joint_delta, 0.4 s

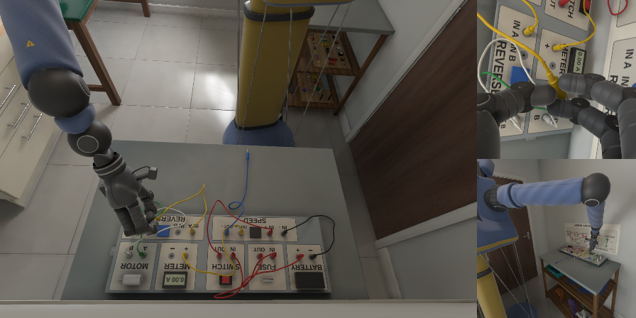R joints 73 79 -99 95 -31 1 106, 755 -620 157, 49 24 -84, 87 -10 48, 0, tips 0 -11 159, 15 11 161, -15 0 158. Torso joints 896. Base. Camera 961 -482 793, -49 17 -86, 21 97 8

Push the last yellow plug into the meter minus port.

R492491491474568538776500t500507496i500487492m500497498 T497 B500500500
